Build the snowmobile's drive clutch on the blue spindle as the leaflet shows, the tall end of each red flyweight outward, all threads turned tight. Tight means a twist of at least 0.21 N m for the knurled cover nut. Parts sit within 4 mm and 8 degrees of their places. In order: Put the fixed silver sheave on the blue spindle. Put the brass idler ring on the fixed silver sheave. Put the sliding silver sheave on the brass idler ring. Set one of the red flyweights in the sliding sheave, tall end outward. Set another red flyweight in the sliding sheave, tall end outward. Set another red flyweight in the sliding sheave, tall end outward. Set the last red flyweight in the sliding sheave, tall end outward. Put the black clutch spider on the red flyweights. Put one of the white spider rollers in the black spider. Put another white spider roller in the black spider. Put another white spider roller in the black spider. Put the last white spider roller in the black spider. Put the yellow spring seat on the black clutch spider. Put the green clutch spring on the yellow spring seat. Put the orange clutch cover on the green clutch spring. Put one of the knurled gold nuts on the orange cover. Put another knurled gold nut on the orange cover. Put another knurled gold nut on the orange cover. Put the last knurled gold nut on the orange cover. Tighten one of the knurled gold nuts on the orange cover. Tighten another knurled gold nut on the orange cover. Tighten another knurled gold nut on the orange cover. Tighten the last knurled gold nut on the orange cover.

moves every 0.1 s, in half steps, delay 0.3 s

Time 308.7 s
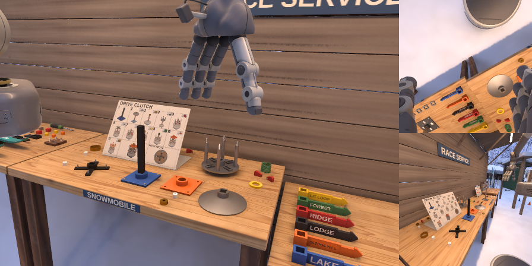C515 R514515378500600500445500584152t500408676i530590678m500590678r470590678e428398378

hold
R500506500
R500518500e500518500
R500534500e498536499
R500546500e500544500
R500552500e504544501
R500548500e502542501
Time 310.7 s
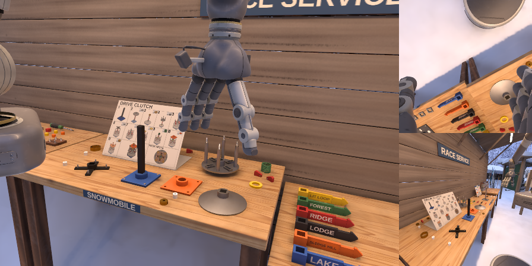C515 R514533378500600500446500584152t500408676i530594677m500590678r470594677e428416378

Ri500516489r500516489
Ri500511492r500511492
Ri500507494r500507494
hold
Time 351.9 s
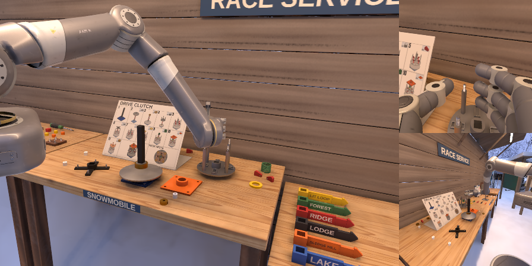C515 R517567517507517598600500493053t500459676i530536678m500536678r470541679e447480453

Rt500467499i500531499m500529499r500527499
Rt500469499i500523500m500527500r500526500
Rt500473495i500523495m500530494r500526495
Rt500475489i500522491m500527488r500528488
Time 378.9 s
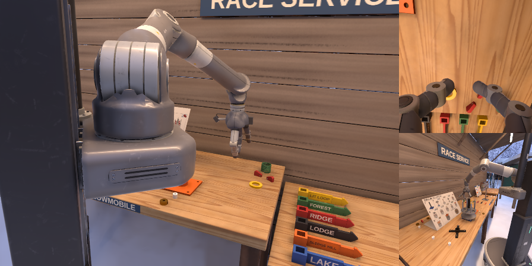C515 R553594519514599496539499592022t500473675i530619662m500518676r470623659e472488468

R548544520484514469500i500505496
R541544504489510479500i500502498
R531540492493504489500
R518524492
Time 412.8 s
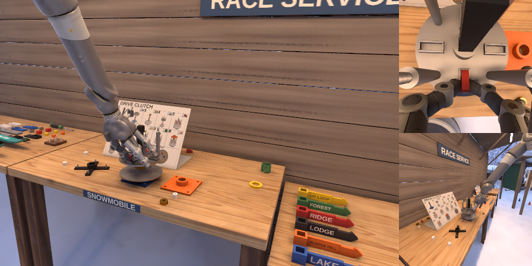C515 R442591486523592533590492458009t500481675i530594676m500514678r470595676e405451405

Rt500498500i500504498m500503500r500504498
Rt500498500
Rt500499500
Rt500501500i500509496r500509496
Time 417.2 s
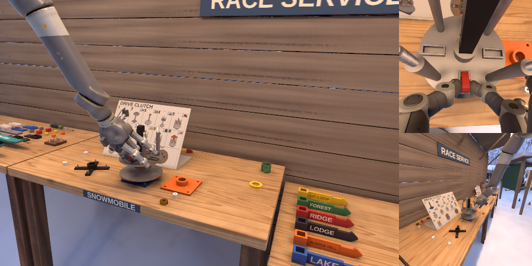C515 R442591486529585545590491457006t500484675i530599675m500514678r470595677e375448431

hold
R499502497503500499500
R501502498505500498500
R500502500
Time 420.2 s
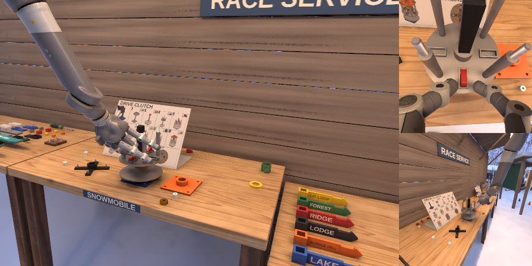C515 R441586484532580551589492456023t500475676i530623658m500522678r470624657e371445430

Rt500471507i500485511m500532506r500485511
Rt500447504i500475517m500543505r500475517
Rt500443497i500475515m500549499r500472516
Rt500462494i500480510m500539493r500480510
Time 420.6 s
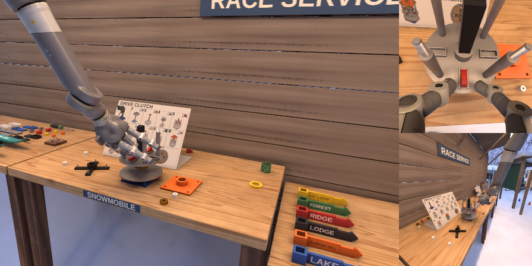C515 R441586484532580551589492456046t500465680i530619662m500535682r470619662e371446430

Rt500480494i500489505m500524494
Rt500488495
Rt500492497r500499501
Rt500496499
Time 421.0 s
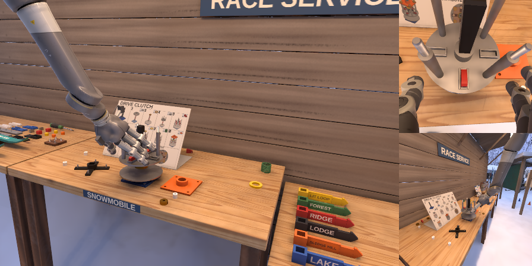C515 R441586484532580551589492456149t500414678i530592677m500587679r470592677e371446430

Re514496490
Rt500501500e530490477
Re537490469
Re535492468
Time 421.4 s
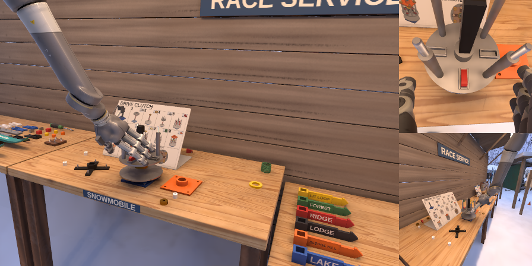C515 R440586484532580551589492456152t500406676i530591678m500591678r470591678e372445430

Re534494470
Re532494471
Re532496471
Re531498473
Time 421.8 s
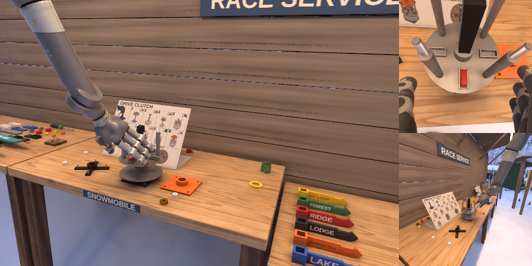C515 R441586484532580551589492456152t500408676i530591678m500591678r470591678e380443423

Re529500474
Re527500474
Re527502474
Re526502475
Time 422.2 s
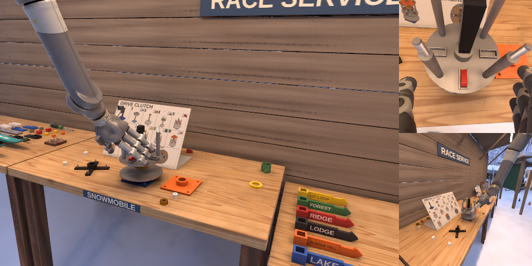C515 R441586484532580551589492456152t500408676i530591678m500591678r470591678e386442418

Re525502477
Re523502478
Re523504478
Re523504478
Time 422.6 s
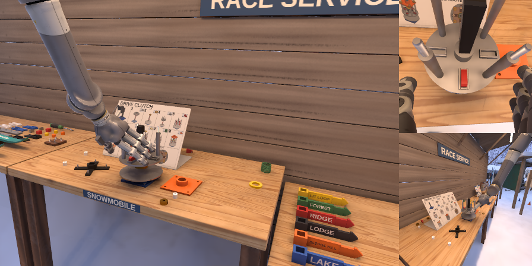C515 R441586484532580550589492456152t500408676i530591678m500591678r470591678e391443412

Re523504478
Re521506478
R499496497t500505500i500494500m500495500r500495500e517502476
R495484485500498500500t500512500i500487500m500488500r500488500
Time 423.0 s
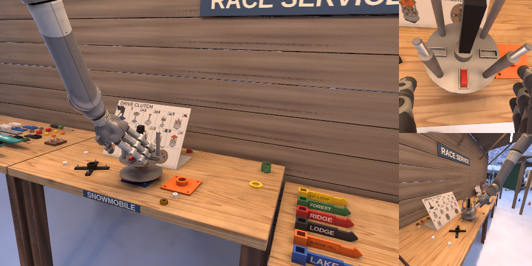C515 R441586484532580550589492456152t500408676i530591678m500591678r470591678e396443408

R491466471t500512500i500488500r500489500
R490444458497494503500t500510499i500489499m500490499r500489499
R493426449492490505500t500507500i500489500m500490500r500489500
R503416444489486507500t500506500i500488500m500489500r500489500
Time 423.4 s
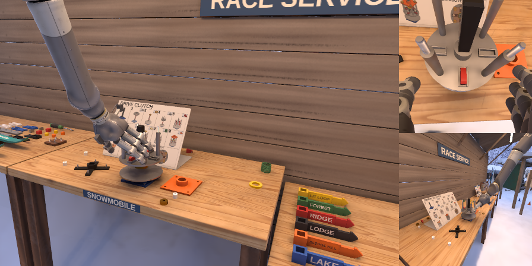C515 R440582480532580551590492456138t500418676i530579678m500580679r470580679e397440402

R512412445487484506500t500506500i500487500m500489500r500488500
R523408442485482507500t500507500i500488500m500489500r500489500e468458418
R535404440482478508500t500508500i500488500m500489500r500489500e467466428
R543416439482476508500t500509499i500488500m500489500r500488500e479480446
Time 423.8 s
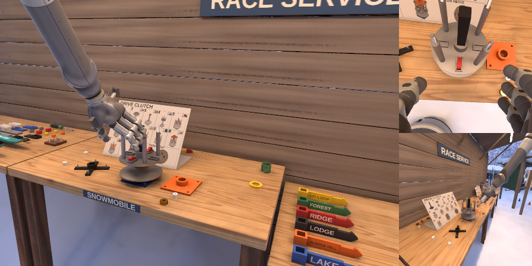C515 R440564469525585547594492466117t500426676i530564678m500567678r470566678e390428384

R550438439482478508500t500509499i500488500m500489500r500488500
R542476454486484508500t500510500i500488500m500489500r500488500
R527514472t500510500i500488500m500488500r500488500
R516524487t500511500i500490500m500488500r500488500
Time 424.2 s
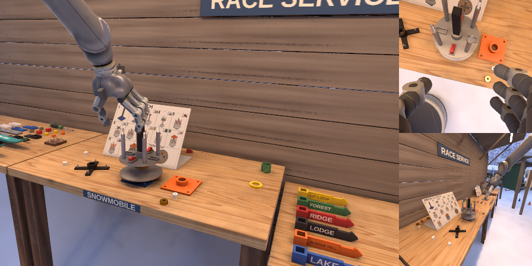C515 R448547455513591539598493483094t500435676i530549678m500553678r470551678e385423372

R504512495498500499500t500511500i500495500m500489500r500495500
Rt500511500i500497500m500495500r500495500
Rt500512500i500498500m500496500
Rt500512500
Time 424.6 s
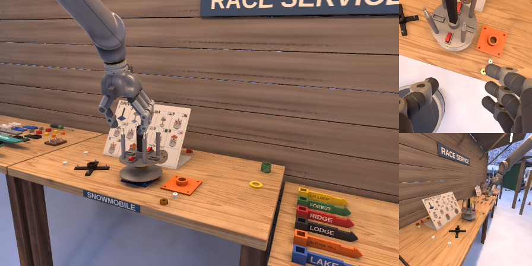C515 R452550451510593536599495486069t500447676i530537678m500539678r470539678e389425371

Rt500503499i500497499m500497499r500497499
Rt500501500i500499500m500499500r500499500
R503500499t500503500m500499500r500499500
Rt500509499i500497500m500497500r500497500
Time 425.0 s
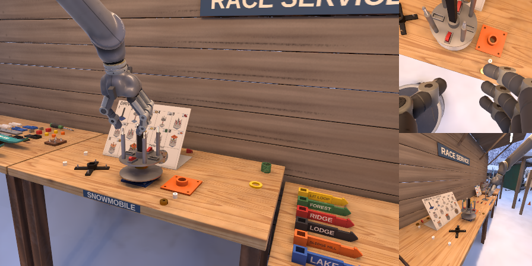C515 R452549451510593536599495486053t500459676i530535678m500535678r470536678e388425371

Rt500504500i500501500m500501500r500501500
Ri500501500m500501500r500501500
hold
B501500502
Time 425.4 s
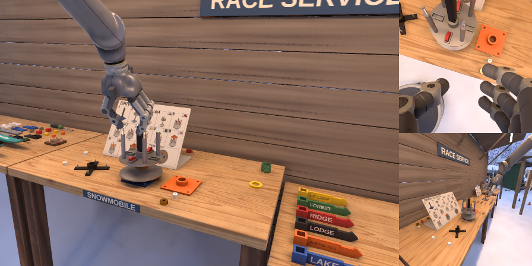C515 R452550451510593536599495486047t500463675i530534678m500534678r470534678e389425371

B505500512
B511500529
R499500504 B517501545
B521501557
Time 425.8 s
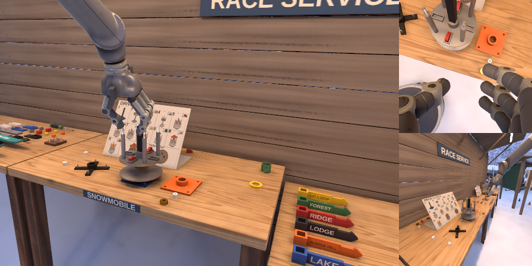C515 R451549452510593536599494487049t500463676i530535678m500535678r470535678e389425372

B523501562
R500500500 B524501564
B523501560
B519501551
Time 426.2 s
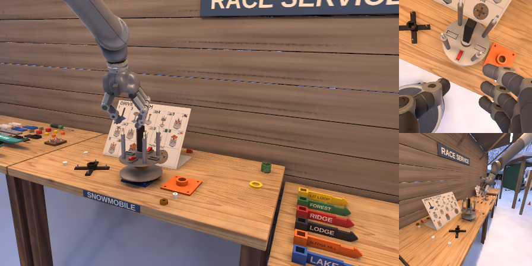C515 R443549475504593537600495504049t500463676i530535678m500535678r470535678e395425385

B514501537
R499498496 B508500520
B505500508
R503500497 B509500512
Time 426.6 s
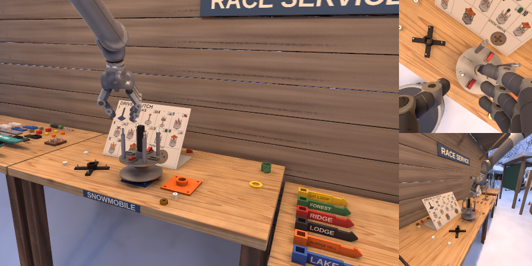C515 R432550495498593537598495519049t500463676i530535678m500535678r470535678e399425398

R503500499 B519501526
R501502504 B530501541
B539502552
B545503561
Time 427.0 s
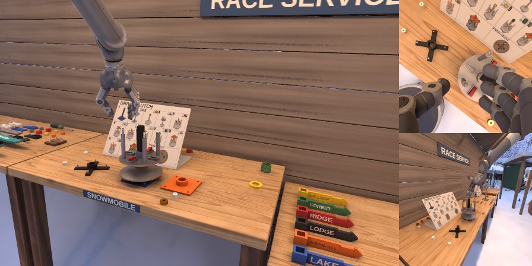C515 R430549500496593538597494524049t500463676i530535678m500535678r470535678e402425403

R497500501 B549503567
B551503569
B552504571
B550504569
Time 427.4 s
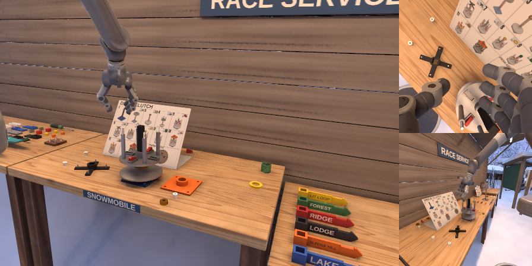C515 R420549526489593536591495542049t500463676i530535678m500535678r470535678e410425425

B545503561
B539502551
B531502541
R501498498 B522501530
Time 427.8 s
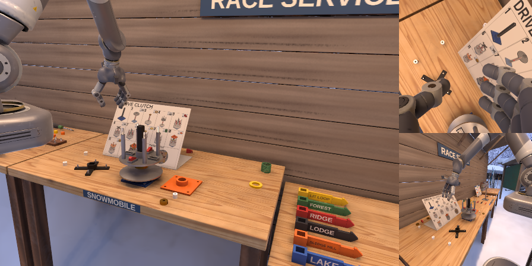C515 R402550552482593533580495560049t500463676i530535678m500535678r470535678e414425451

R501498498 B511501515
R503498497
hold
hold
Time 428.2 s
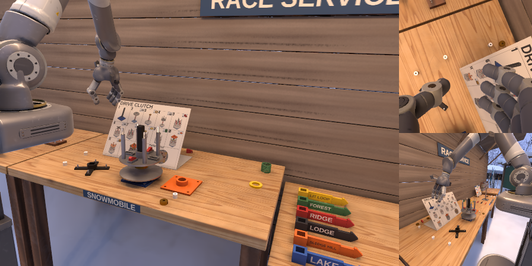C515 R394550563479593531574495567049t500463676i530535678m500535678r470535678e415425463

hold
R500500500
hold
hold
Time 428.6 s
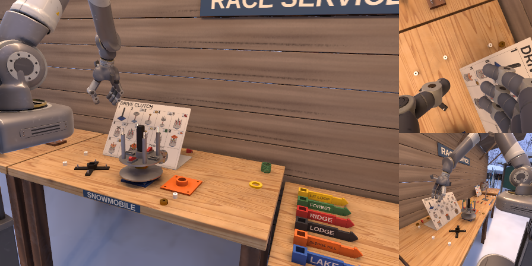C515 R394550562479593531574495567049t500463676i530535678m500535678r470535678e415425462

hold
R517484495498498499500 B500500500
R536468494495494496500
R563458508490484492500
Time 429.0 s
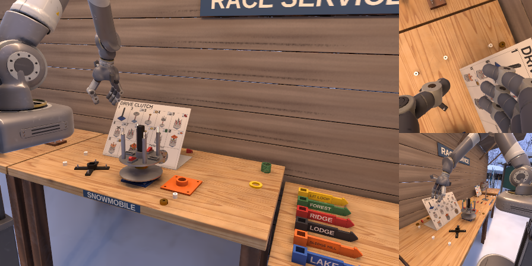C515 R394549562479593531574495567049t500463676i530535678m500535678r470535678e415425462

R588458528485478488500
R608468542482476485500
R617476547482476485500
R618490550484476486500
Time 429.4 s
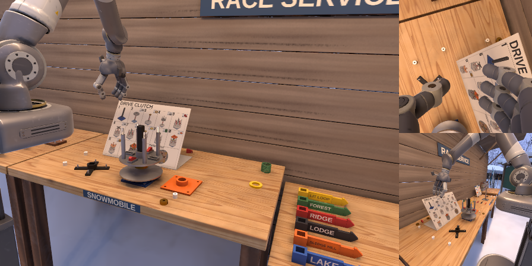C515 R407541564481596523566495575049t500463676i530535678m500535678r470535678e418426462

R616504549487476484500
R606522547486476480500
R591534542488476481500
R560540528491482484500
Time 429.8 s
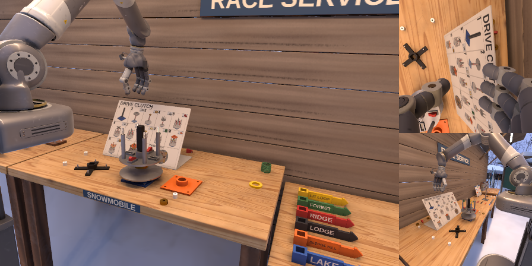C515 R433538574489599508550499586049t500463676i530535678m500535678r470535678e425439476

R531540514495490490500
R509524503
hold
hold
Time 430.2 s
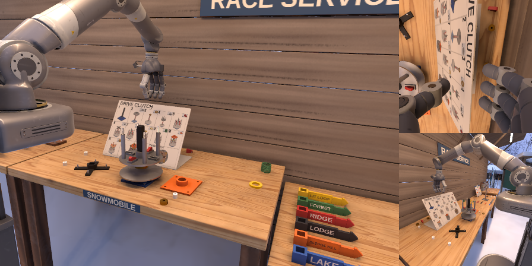C515 R448547580499600499538501592049t500463676i530535678m500535678r470535678e427451487

hold
hold
R500512500t500505500i500495500m500495500r500495500
R500526500
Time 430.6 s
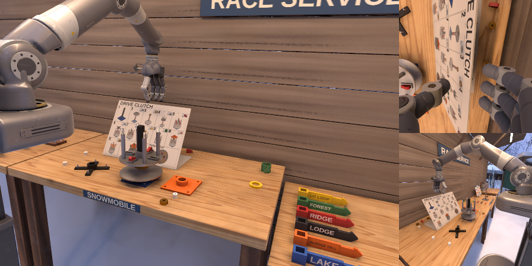C515 R448548580500600500538500593049t500463676i530535678m500535678r470535678e427451487

R500534500t500505500m500495500r500495500
R500536500t500505500i500496500m500495500r500495500
R500534500t500505500i500496500m500495500r500495500
R500532500t500505500i500496500m500495500r500495500
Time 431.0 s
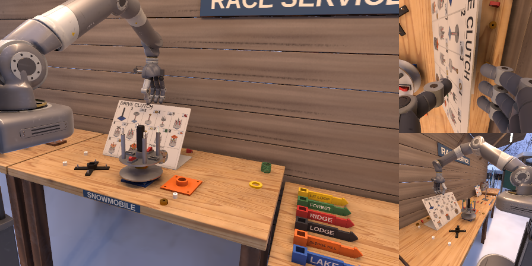C515 R448552580500600500538500592040t500467676i530531678m500530678r470531678e428453488

R501524498t500505500i500496500m500495500r500495500
R501514498t500504500i500496500m500495500r500495500
R500506500t500504500i500496500m500495500r500495500
Rt500504500i500496500m500495500r500495500
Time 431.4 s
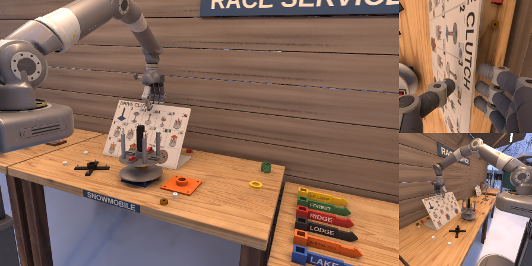C515 R448559580500600500538501592029t500473676i530526678m500525678r470525678e429456490

Rt500504500i500496500m500495500r500495500
Rt500504500i500496500m500495500r500495500
Rt500504500i500496500m500495500r500495500
Rt500504500i500496500m500495500r500495500
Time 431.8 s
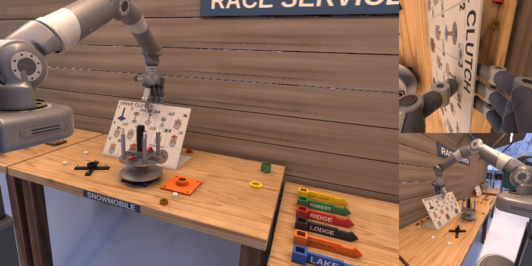C515 R448560580500600500538500593018t500477676i530521678m500519678r470519678e429456490

Rt500504500i500496500m500495500r500495500
Rt500504500i500496500m500495500r500495500
Rt500504500i500496500m500494500r500495500
Rt500499500i500496500r500495500
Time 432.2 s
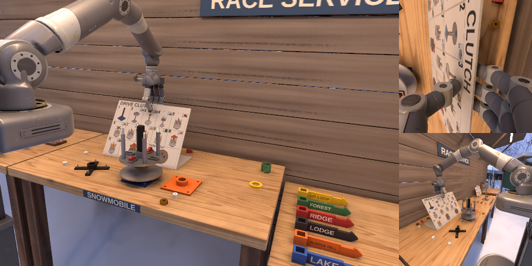C515 R448560580500600500538500593008t500482676i530517678m500513678r470513678e429456490

Ri500496500
Ri500496500m500499499r500500499
Ri500495500
R499500497t500501500i500501500m500498499r500498499
R497496490t500505498i500500499m500496499r500496499
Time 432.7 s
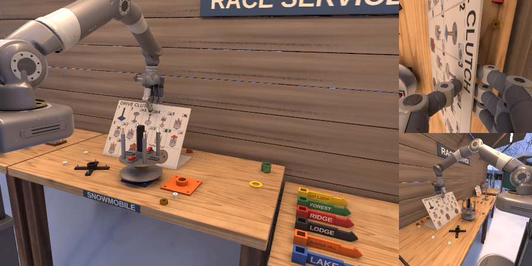C515 R448560580500600500538500593003t500482676i530511678m500508679r470508679e429456490

R494492483t500509497i500498498m500494498r500494498e506482483
R489486472t500511495i500495498m500493497r500493497
R486482463t500510496m500493497
R482478457i500497499
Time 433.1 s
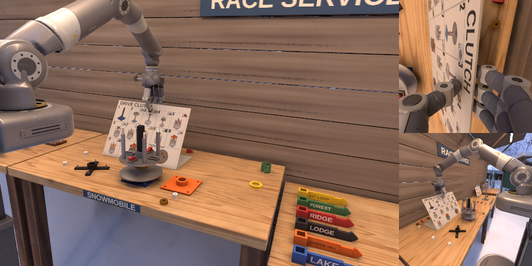C515 R447560579500600500538500593002t500483675i530510677m500508678r470508678e429454488

R480478455r500494498
R482482455
R485484460
R486488467
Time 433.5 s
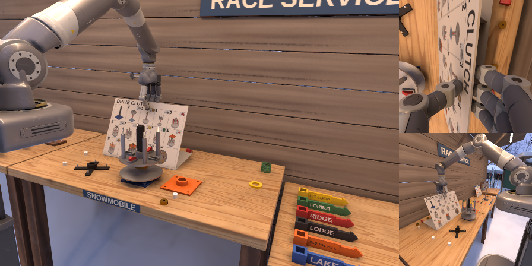C515 R444556571500600500538500593000t500484675i530508677m500507678r470507677e428445481

R491490478
R496488488
R501484498
R506480500
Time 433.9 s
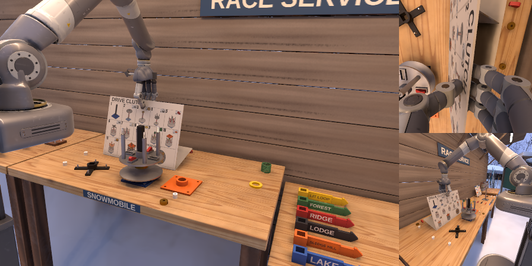C515 R441553562500600500538500593000t500485675i530508677m500506678r470506677e426438475

R513476498
R527472497
R541470494
R557470491
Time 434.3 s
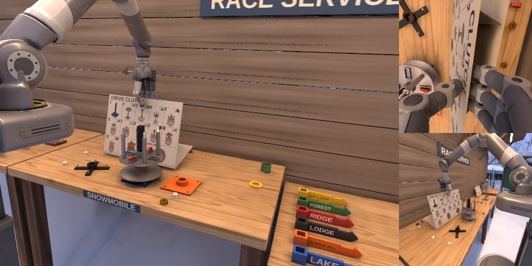C515 R441550562500600500538500593000t500485675i530508677m500506678r470505677e426437474

R568472489
R576476483
R582480479i500496499r500497499
R583482477
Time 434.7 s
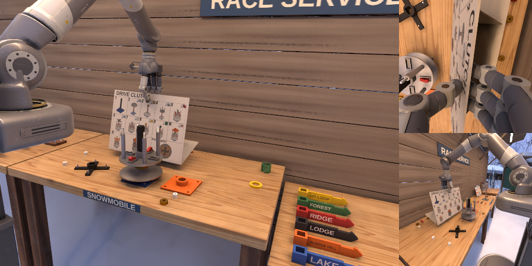C515 R451543560500600500538500593000t500485675i530508677m500506678r470505677e429437471

R582484473
R582484468e532510482
R581484466
R581486464
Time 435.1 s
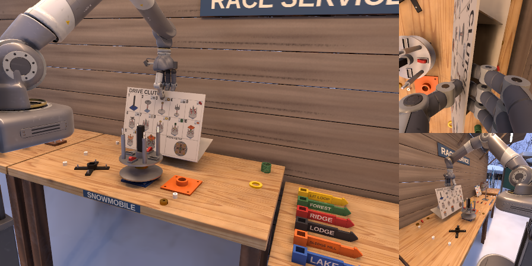C515 R470539556500600500538500593000t500485675i530508677m500506678r470506677e435439469

R578490462
R575492457
R575490453500502500500
R572490450
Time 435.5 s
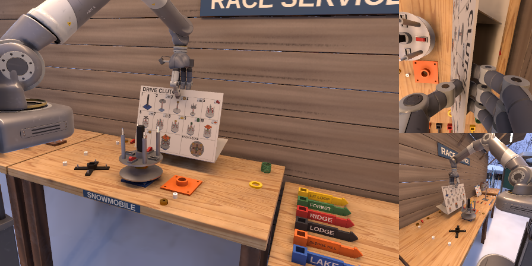C515 R488536548500600500538500593000t500485675i530508677m500506678r470506677e442441465

R570492449
R569496444
R566496441
R563496438
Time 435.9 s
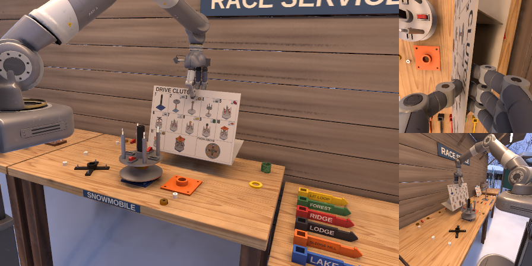C515 R504535537499600500539500592000t500485675i530508677m500506678r470506677e447443460

R559496437
R556498433e523504466
R555498431t500508497i500496497r500495498e522504463
R552500427
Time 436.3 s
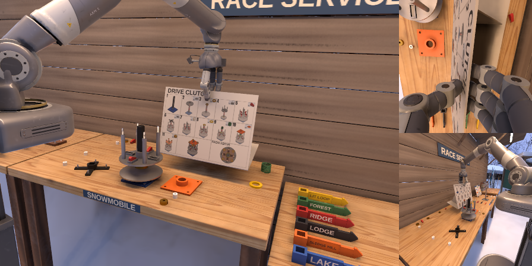C515 R519534524500600500539500592000t500485675i530508677m500506678r470506677e452444455

R548502426
R545502425
R541502421
R538504420
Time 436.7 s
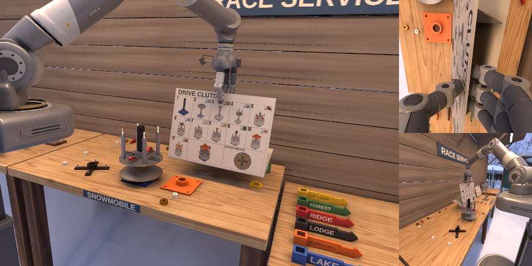C515 R533535506500600500538500592000t500484675i530508676m500506678r470505677e457445447

R536506419
R532506418
R526508416
R523508415
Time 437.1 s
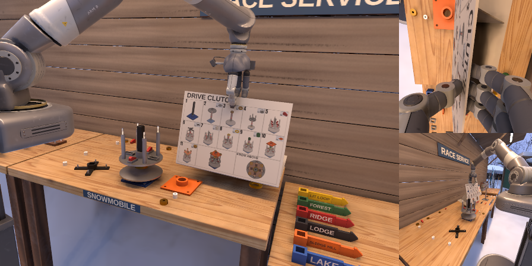C515 R540536491500600500539500592000t500484675i530508676m500506678r470505677e459444439

R520508416
R518510415
R514512414
R510514414e501498456
